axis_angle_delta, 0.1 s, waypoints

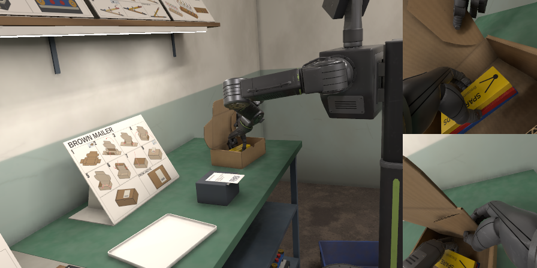R 593 -67 135, -20 82 -54, 95 3 -31, 5, tips 13 36 100, 19 52 103, 5 57 103, -8 34 52, -18 33 47. L 538 7 43, 0 0 -100, -100 6 0, 39, tips 11 -14 104, 20 -65 105, 5 -65 105, -9 -36 47, -18 -35 42. Base. Camera -259 1371 517, 57 -79 -24, -82 -57 -9

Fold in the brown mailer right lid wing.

right position: 0.9 0.1 0.4; rotation: 0.70 0.70 0.11 0.2; gripper: 0.0; thumb: 0.3 1.6 -0.6; index: -0.1 -1.1 -0.3; middle: 0.0 -1.8 -0.6; ring: 0.0 0.0 -0.3; little: 0.0 0.1 -0.2
left position: -0.1 0.0 -0.8; rotation: 0.18 0.14 0.97 0.9; gripper: 2.3; thumb: 0.4 -2.6 -0.6; index: -0.1 1.2 -0.2; middle: 0.0 1.3 -0.3; ring: 0.0 0.0 0.0; little: 0.1 0.1 0.1
base: 0.0 -0.1 0.0
